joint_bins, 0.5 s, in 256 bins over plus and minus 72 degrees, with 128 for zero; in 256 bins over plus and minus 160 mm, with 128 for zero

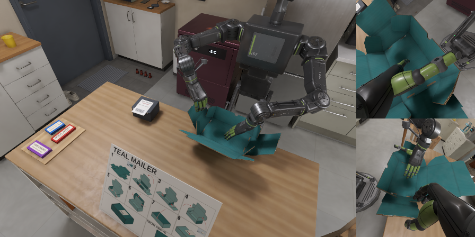R joints 77 41 -68 80 97 -84 -30, 517 -191 1013, -20 -15 -97, 34 92 -21, 58, tips 15 5 125, 21 76 126, 4 80 126, -13 77 122, -28 86 110. L joints 66 20 -70 73 75 -87 -41, 502 95 888, -6 44 -90, 2 90 44, 96, tips 123 -19 41, 26 -143 97, 4 -155 100, -18 -145 97, -38 -123 85. Torso joints 460. Base. Camera 1264 99 1702, -62 -33 -71, -50 87 3

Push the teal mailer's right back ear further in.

131 95 130 68 134 118 74 78 128 141 128 128 125 127 128 125 127 128 126 128 128 125 128 128 128 128 128 128 128 128 255 128 128 128 128 128 128 127 130 129 128 128 128 128 128 128 128 128 128 128
